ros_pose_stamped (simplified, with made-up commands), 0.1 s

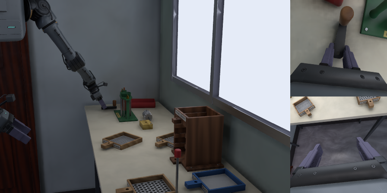R 502 -148 990, 39 63 -67, 85 -52 0, 94. L -7 749 827, 28 37 -89, 79 -61 0, 27. Base. Camera 1559 -746 1408, -61 76 -23, 78 62 0
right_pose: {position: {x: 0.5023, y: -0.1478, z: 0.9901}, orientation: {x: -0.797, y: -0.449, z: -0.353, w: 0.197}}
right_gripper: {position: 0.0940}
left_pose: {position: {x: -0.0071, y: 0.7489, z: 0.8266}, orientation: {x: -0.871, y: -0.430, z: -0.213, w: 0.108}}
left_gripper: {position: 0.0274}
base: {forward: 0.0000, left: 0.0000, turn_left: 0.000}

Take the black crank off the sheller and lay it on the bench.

right_pose: {position: {x: 0.5030, y: -0.1477, z: 0.9903}, orientation: {x: -0.797, y: -0.449, z: -0.353, w: 0.196}}
left_pose: {position: {x: -0.0062, y: 0.7487, z: 0.8197}, orientation: {x: -0.871, y: -0.431, z: -0.212, w: 0.105}}
left_gripper: {position: 0.0464}
base: {forward: 0.0001, left: 0.0000, turn_left: 0.000}
